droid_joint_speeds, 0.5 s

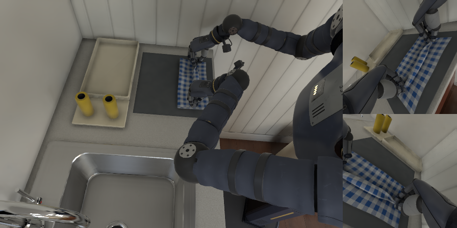R joints -4 39 -1 114 40 -67 1, 463 -319 27, 0 0 -100, 96 27 0, 0, tips 15 38 125, 21 51 126, 4 49 126, -12 47 122, -28 49 109. L joints 58 0 -98 100 20 -91 94, 399 -131 26, 0 0 -100, -99 14 0, 0, tips 16 -44 125, 21 -58 125, 3 -50 127, -13 -47 122, -27 -49 109. Torso joints 830. Base. Camera 369 405 742, 12 -52 -85, -94 -34 7

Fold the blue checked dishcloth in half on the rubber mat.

[-0.01, 0.00, 0.01, 0.01, 0.00, 0.00, 0.00, 1.00, 0.000, 0.000, 0.000, 0.000, 0.000, 0.000, 0.000, 0.000, 0.000, 0.000, 0.000, 0.000, 0.000, 0.000, 0.000, 0.00, -0.02, -0.03, 0.02, 0.00, -0.03, 0.04, 1.00, 0.000, 0.000, 0.000, 0.000, 0.000, 0.000, 0.000, 0.000, 0.000, 0.000, 0.000, 0.000, 0.000, 0.000, 0.000, 0.002, 0.000, 0.000, 0.000]
